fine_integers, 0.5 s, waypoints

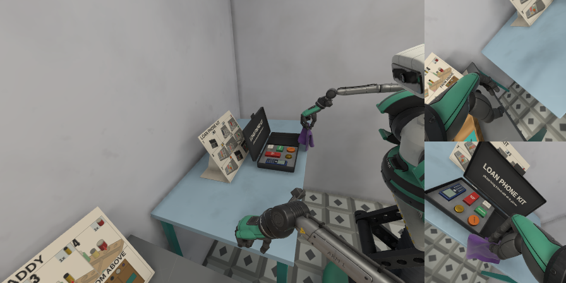R 371 -524 153, -1 1 -100, 100 7 -1, 0, tips 12 34 124, 22 47 124, 6 51 126, -10 43 56, -22 42 50. L 469 301 133, -1 1 -100, -97 26 1, 34, tips 15 -22 124, 24 -72 126, 6 -71 125, -10 -40 66, -21 -39 59. Base. Camera 346 658 669, 45 -77 -44, -89 -44 -15
37147,-52431,15291,-21319,-22930,40,38,1209,3356,12436,2228,4709,12450,590,5079,12576,-1045,4334,5559,-2201,4167,5047,46851,30074,13350,-19096,24926,165,3450,1519,-2205,12411,2379,-7173,12560,631,-7138,12502,-991,-4010,6609,-2119,-3907,5912,0,0,0

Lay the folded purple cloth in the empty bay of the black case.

37014,-58631,13916,-22143,-22177,93,0,1580,4693,12053,2246,4473,12356,531,4412,12231,-1068,4305,5550,-2134,4108,5105,46882,30076,13335,-19088,24954,180,3498,1529,-2211,12412,2378,-7187,12562,627,-7210,12493,-1001,-4007,6532,-2136,-3935,5851,2,17,-4
